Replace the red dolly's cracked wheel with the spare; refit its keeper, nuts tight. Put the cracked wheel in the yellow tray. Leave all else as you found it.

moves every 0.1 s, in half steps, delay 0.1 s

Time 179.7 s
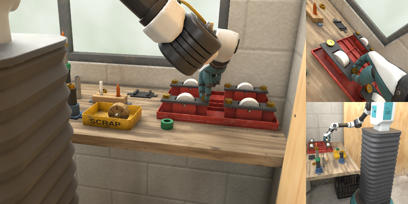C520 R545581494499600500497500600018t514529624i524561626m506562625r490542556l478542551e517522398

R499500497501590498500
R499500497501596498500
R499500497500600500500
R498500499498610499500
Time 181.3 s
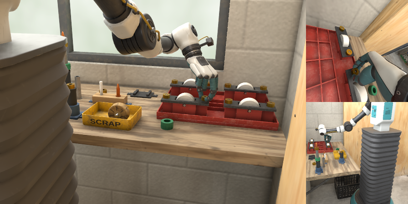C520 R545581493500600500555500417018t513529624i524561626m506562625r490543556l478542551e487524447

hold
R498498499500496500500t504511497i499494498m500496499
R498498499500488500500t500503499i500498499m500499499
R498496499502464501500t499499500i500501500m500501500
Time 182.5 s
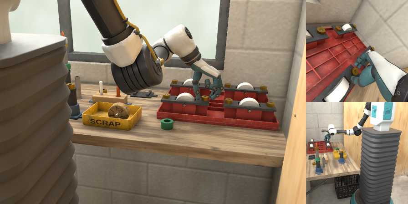C520 R545581493500600499598500522032t514523624i523571625m506570625r490540562l478539556e490539416

R498498499502390501500l500500502
R498496499502392501500r500500502
R498496499502394501500r500501501l500500501
R500496500501402503500r500501501
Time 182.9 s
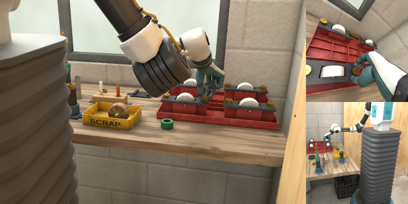C520 R545581493501600499557500582031t514524624i523570625m506570625r490539565l479539559e503534398

R500496500501412503500
R500496500501418503500
R500498500500420500500
R502498501500420500500
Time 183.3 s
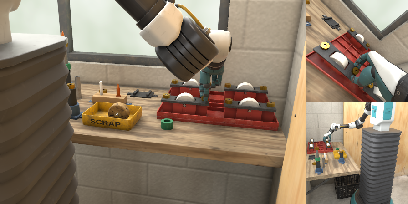C520 R545581493500600500508500600031t514524624i523570625m506570625r490540566l479539560e515524395

R500498500500418500500
R500498500499414502500
R498498499500414500500
R497498501502418501500
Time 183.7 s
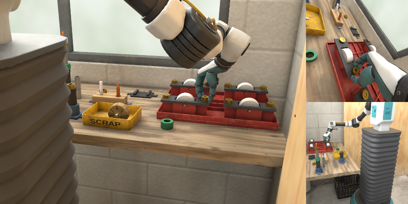C520 R546581493500600499449501586031t514524624i523570625m506570625r490540566l479539560e517520406

R496498501502432501500
R494496500500460500500
hold
hold
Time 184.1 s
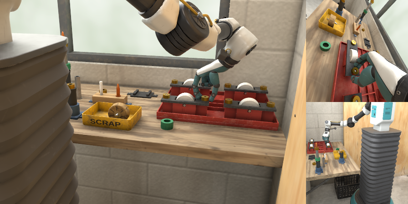C520 R545582494500600500420500560031t514524624i523570625m506570625r490540566l479539560e515517423

hold
Rt501504500i500497500m500496500
Rt501505500i500496500m500495500
R498496499500502500500t500505500i500496500m500495500
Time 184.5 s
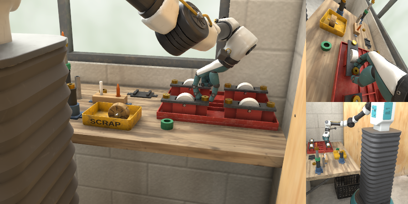C520 R545582494500600500420500560028t515525624i523568625m506568625r490540566l479539560e514517424

Rt500505500i500496500m500495500
R499496497500502500500t500499500i500496500m500495500
R499496497500502500500t500499500i500495500m500495500
R499496497500508500500t500505499i500499500m500498499
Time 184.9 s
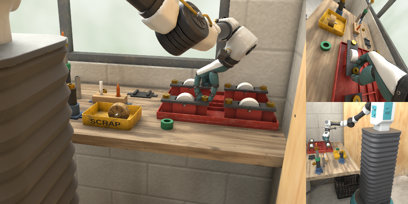C520 R545582494500600500421500561022t515527625i523565626m506563626r490540566l479539560e514517424

R499496497500516500500t501511498i500497499m500496498r500500498l500500498
R499496496501532498500t501516496i499495498m500494497r500500497
R497496497501550498500i499493498l501500497
R497496497500570500500t501514496i499491498m499492497r500500497
